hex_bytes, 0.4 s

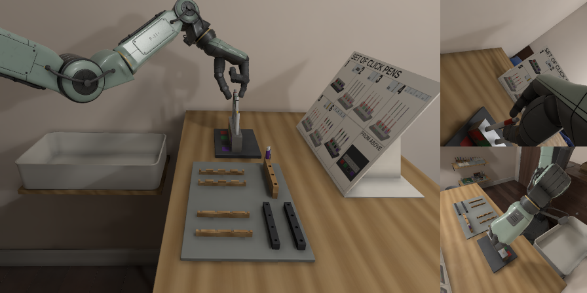R 53 262 920, 15 96 -25, 97 -10 22, 8, tips 19 37 149, 21 76 150, 9 53 83, -14 51 74. Camera 1225, 1 43 90, 100 -3 0

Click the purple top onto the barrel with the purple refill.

7047E46507C4816743F008008008008037F28037F77F78538007E3837
